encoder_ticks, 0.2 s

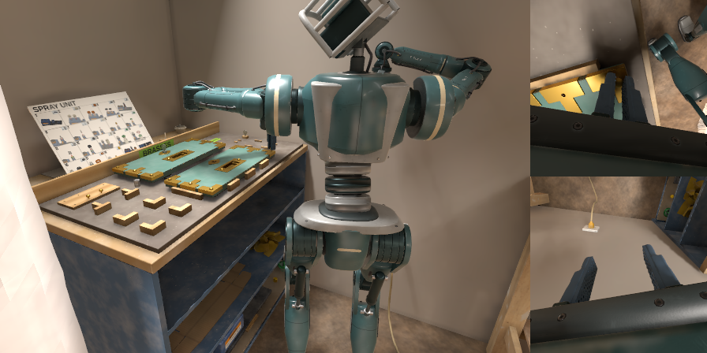R joints 107 41 -80 117 -69 103 -101, 359 -139 228, 0 0 -100, 0 100 0, 60. L joints 91 71 -94 130 -91 88 10, 339 266 70, 0 0 -100, -77 -64 0, 11. Torso joints 373. Base. Camera -906 136 461, 91 12 -39, 12 -99 -1
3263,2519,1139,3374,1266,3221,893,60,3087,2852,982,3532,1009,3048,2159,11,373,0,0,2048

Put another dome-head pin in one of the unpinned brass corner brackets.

3263,2518,1139,3372,1266,3221,893,60,3082,2853,979,3530,1005,3043,2157,0,373,0,0,2048
